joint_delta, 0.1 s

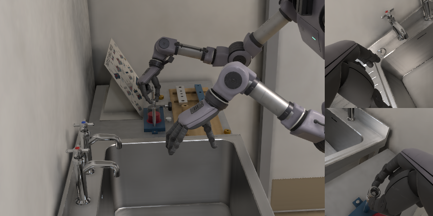R joints 35 15 68 45 -81 -22, 617 -285 135, -18 29 -94, 90 43 -4, 9, tips 15 28 124, 22 59 125, 5 45 63, -12 43 56, -28 40 51. L joints 17 41 115 38 -89 16, 520 425 293, 0 0 -100, -100 0 0, 96, tips 15 12 123, 26 -105 124, 5 -106 125, -16 -106 122, -40 -102 103. Torso joints 588. Base. Camera 634 1608 923, -3 -92 -40, -100 4 -3

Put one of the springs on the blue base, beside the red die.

R501493445500542463491t502512497i499489496m500500500r500500500l500499501 B500500500
